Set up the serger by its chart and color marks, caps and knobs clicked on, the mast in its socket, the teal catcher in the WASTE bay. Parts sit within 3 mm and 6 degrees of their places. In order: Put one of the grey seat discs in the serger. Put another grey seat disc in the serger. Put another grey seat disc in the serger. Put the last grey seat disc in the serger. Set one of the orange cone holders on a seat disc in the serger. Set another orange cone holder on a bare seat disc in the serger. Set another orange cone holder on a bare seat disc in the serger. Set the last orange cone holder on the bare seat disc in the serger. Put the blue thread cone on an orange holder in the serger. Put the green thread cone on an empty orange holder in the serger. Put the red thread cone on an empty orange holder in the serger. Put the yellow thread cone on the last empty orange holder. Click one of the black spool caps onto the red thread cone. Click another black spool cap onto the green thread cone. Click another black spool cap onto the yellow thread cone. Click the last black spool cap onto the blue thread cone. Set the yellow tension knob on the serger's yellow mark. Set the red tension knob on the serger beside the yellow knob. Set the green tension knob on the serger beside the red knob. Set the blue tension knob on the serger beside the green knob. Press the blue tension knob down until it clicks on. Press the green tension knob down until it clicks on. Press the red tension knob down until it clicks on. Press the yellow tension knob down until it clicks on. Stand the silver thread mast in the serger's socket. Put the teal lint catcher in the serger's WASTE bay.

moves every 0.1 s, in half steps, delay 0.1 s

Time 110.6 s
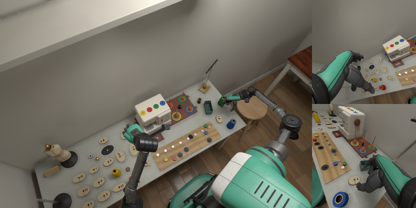C562 R616838421480591463412500548037t515511624i515582625m506544574r490540566l479539560e673767356 L473724327500600499559499419096t515512623i521394624m504394625r487393622l472396602e466737254

B492515457
B494509472
B498504487
hold
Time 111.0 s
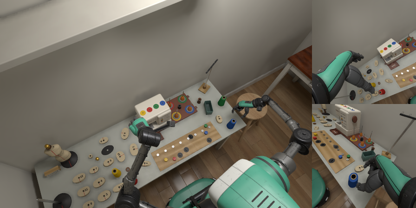C562 R634838408475591466420500559037t515511624i515582625m506544574r490540566l479539560e682767336 L479724334500600499547499412096t515512623i521394624m504394625r487393622l472396602e462737263

hold
hold
hold
hold
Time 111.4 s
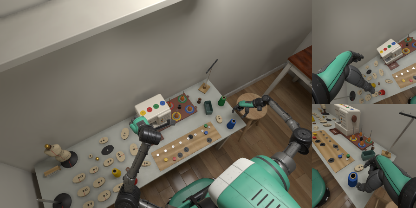C562 R634838409475591466420500559037t515511624i515582625m506544574r490540566l479539560e682767336 L479725336500600499547499412096t515512623i521394624m504394625r487393622l472396602e462738264

R493520490
R485542481
R481556477
R484558477
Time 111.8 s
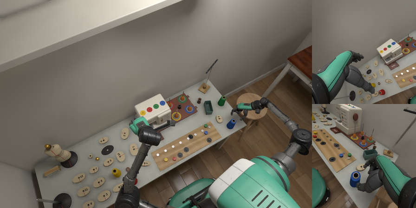C562 R633843406475591466419500559037t515511624i515582625m506544574r490540566l479539560e682768335 L479724335500600499547499412096t515512623i521394624m504394625r487393622l472396602e462738263

R485552478
R489540483
R493522490
hold
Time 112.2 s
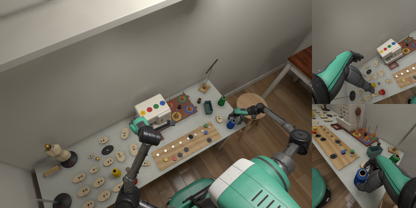C562 R629853402475590466420500559037t515511624i515582625m506544574r490540566l479539560e681771335 L479725335500600499547499412096t515512623i521394624m504394625r487393622l472396602e462738263

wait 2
Rt500506500i500494500
Rt500512500i500489500
Rt500512500i500488500
Rt500510500i500488500
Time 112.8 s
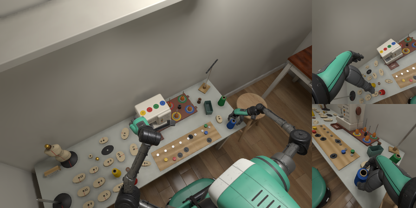C562 R629855402475591466420500559033t515514624i515579625m506544574r490540566l479539560e681771335 L479725335500600499547499412096t515512623i521394624m504394625r487393622l472396602e462738263

Rt500498500i500499500
Rt501505499i501492498r500500499l500500499
Rt501514497i502485496m500500497r500500497l501500497
Rt502520495i503481494
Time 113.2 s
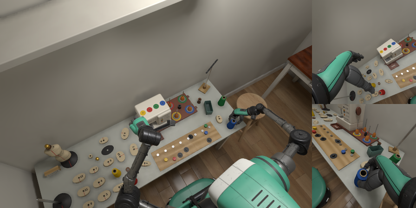C562 R629854402475591466420500559023t515520624i515571625m506544574r490540565l478539559e681771335 L479725335500600499547499412096t515512623i521394624m504394625r487393622l472396602e462738263

R497488500i502482495m500500497r500500497l501501497
R494466503500502500500t501521495i502480495m500500497r500500497
R478444512500508500500m500500497l500500498
R457432521500518500500m500500497r500500497l500500498
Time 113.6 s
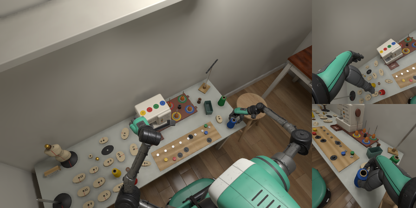C562 R628850402474591466420500561022t515521624i515570625m506544569r490540561l479540555e682769335 L479725335500600499547499412096t515512623i521394624m504394625r487393622l472396602e462738263

R437430529500526500500
R428432535500532500500t502521495m500500497r500501497l500501498
R427440536501534501500
R428448535501536501500
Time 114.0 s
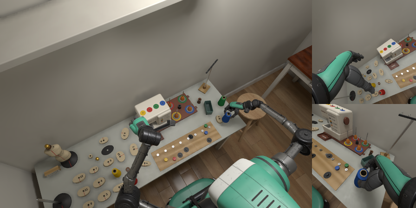C562 R614835409468591472434500575022t515521624i514570625m507544566r490540558l479541553e683765334 L479725335500600499547499412096t515512623i521394624m504394625r487393622l472396602e462737263

R430452533500538500500m500501498r499501499l500501498
R433454531500538500500
R434456529501538501500
R434458529501538501500m500500499r500502499
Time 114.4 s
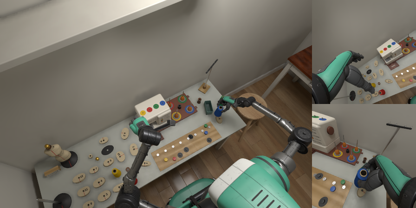C562 R599825416462591481456500590022t515521624i514570625m507545563r490541557l478542551e681766337 L479725335500600499547499412096t515512623i521394624m504394625r487393622l472396602e462737264

R433460531500538500500
R434460532500538500500e461514537
R430460533503538500500
R428460535503538500500
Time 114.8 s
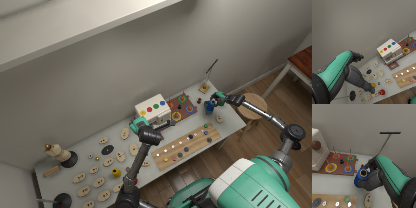C562 R585817423458590492482500598022t515521624i514570625m507545563r490543556l478542551e674770343 L479725335500600499547499412096t515512623i521394624m504394625r487393622l472396602e462738264

R423464537500538500500
R415466539500538500500
R411482540500534500500
R414504540501528499500
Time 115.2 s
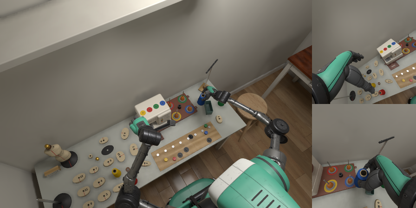C562 R570810430458590502507500600022t515521624i514570625m507545563r490543556l478542551e658774354 L479724335500600499547499412096t515512623i521394624m504394625r487393622l472396602e462738264

R430526533501520499500
R454538521
R480534511
hold
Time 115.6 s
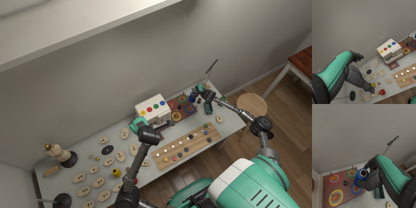C562 R554815438459591509521500598022t515521624i514570625m507545563r490543556l478542551e640778359 L479725335500600499547499412096t515512623i521394624m504394625r487393622l472396602e462738264

R501504499
R501500499500502500500
hold
hold
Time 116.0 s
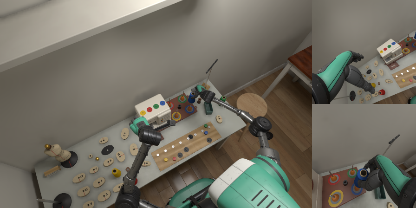C562 R554816438459591509522500598022t515521624i514570625m507545563r490543556l478542551e639779359 L479724335500600499547499412096t515512623i521394624m504394625r487393622l472396602e462738264

R500516497e503502497
R503532494e503506497
R504546496499500501500e506510495
R500556497
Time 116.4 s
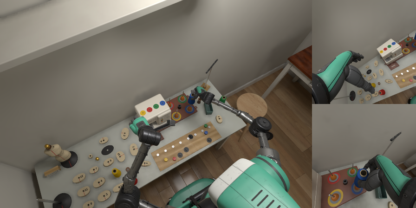C562 R554820437459591509522500598022t515521624i514570625m507545563r490543556l478542551e639780359 L479724335500600499547499412096t515512623i521394624m504394625r487393622l472396602e462737263

R499570499t501521495
R499574499
R501568499
R501556499
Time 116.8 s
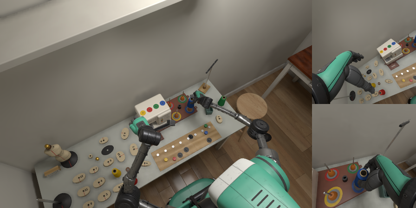C562 R554836437458590508522501598022t514521624i514570625m507545563r490543556l478542551e638785358 L479725335500600499547499412096t515512623i521394624m504394625r487393622l472396602e462738263

R499544499
R499536499
R500532500
R501530499
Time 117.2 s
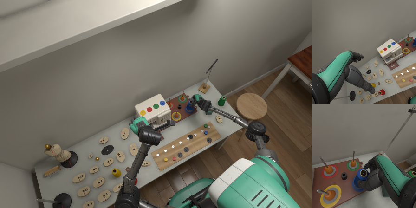C562 R553845437458590509522501598022t514521624i514570625m507545563r490543556l478542551e636789356 L479724335500600499547499412096t515512623i521394624m504394625r487393622l472396602e462738263

R501516499
hold
hold
Rt501515497i503485496
R500500500t500505499i501495499
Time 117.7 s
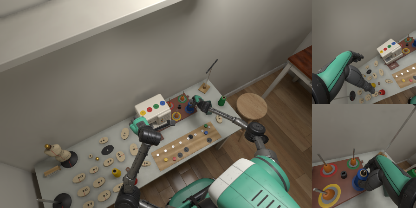C562 R554848437458590509522501597022t514521624i514570625m507545563r490543556l478542551e635790356 L479725335500600499547499412096t515512623i521394624m504394625r487393622l472396602e462738264

Rt500499500i500501500
Rt500499500i499501500
Rt500498500i500501500
Rt500498500i500502500
Rt500495500i500507500m500499502r500499501l500499501
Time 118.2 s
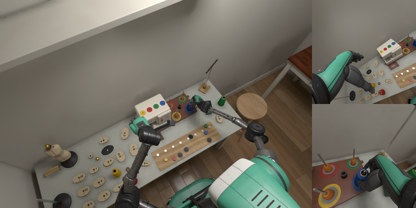C562 R554848437458590509522501597025t514519624i514573626m507545563r490543556l478542551e635790356 L479725335500600499547499412096t515512623i521394624m504394625r487393622l472396602e462738264

Rt500492500i500510499m500499506r500499502
Rt501494500i501508500m500498507r500498506l501498505
Rm500499507r500499504l501499504
Rm500500505r500497504
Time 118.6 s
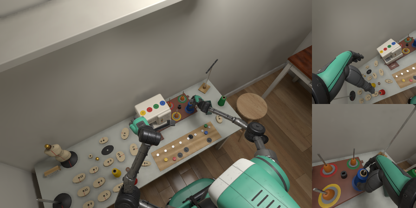C562 R554849437458590509522501597036t514512624i515582625m507543568r490541559l478540553e635790356 L479725335500600499547499412096t515512623i521394624m504394625r487393622l472396602e462738263

Ri500499500m500501504r500498503l501499503
R501496499r500499503
R509480497l500499503
R518460496r500501501e531480504
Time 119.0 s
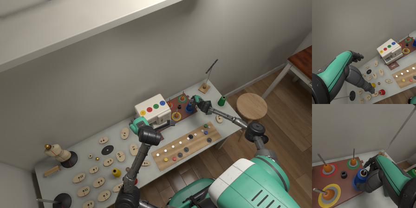C562 R554848437458590509522501597037t515511624i515582626m507544574r490539564l479539557e635790356 L479725335500600499547499412096t515512623i521394624m504394625r487393622l472396602e462738263

R535448497r500501501e544472503
R550444497r500501501
R572446503
R592456507500502500500r500500501
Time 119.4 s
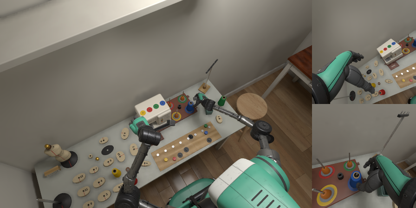C562 R561838437458590509522500597037t515511624i515582626m507544574r490540565l479538559e644785356 L479724335500600499547499412096t515512623i521394624m504394625r487393622l472396602e462737263

R603464510500504500500
R604470511500504500500
R606474513500504500500
R606478513499506499500
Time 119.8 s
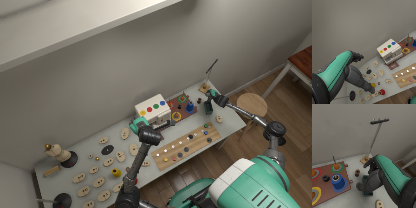C562 R582830439458590511525500597037t515511624i515582626m507544574r490540566l479538559e659780351 L479725335500600499547499412096t515512623i521394624m504394625r487393622l472396602e462737263

R607482514500506500500e553462475
R608488516500504500500e547466474
R608496519500504500500
R604508520500504500500
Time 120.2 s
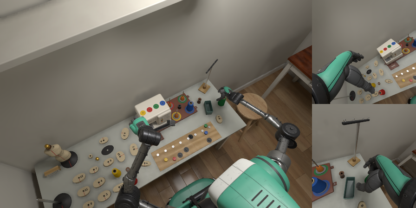C562 R602827442459590512528500596037t515511624i515582626m507544574r490540566l479538559e671773346 L479725335500600499547499412096t515512623i521394624m504394625r487393622l472396602e462738264

R593524522500504500500
R577540523499504499500
R546548520
R519546515
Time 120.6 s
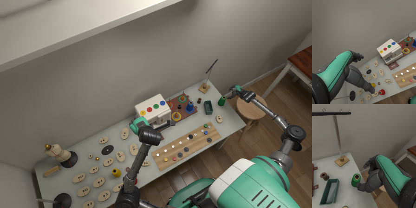C562 R625831447460591513531500595037t515511624i515582626m507544574r490540566l479538559e675771342 L479724335500600499547499412096t515512623i521394624m504394625r487393622l472396602e462738264

R504528507
hold
hold
hold
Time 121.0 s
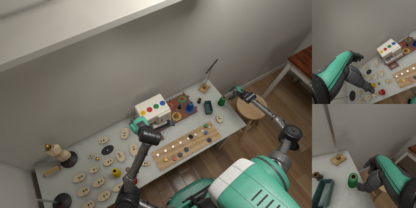C562 R627838449460591513531500595037t515511624i515582626m507544574r490540566l479538559e673774343 L479725335500600499547499412096t515512623i521394624m504394625r487393622l472396602e462738264

R490520501
R480544505
R471558508
R471560508
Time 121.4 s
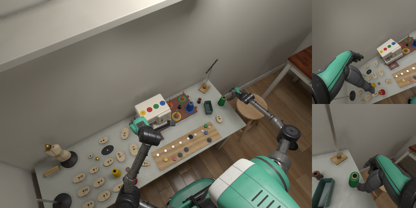C562 R625842450460591513531500595037t515511624i515582626m507544574r490540566l479538559e671776345 L479724335500600499547499412096t515512623i521394624m504394625r487393622l472396602e462738264

R476554506
R481542507
R490522504
hold
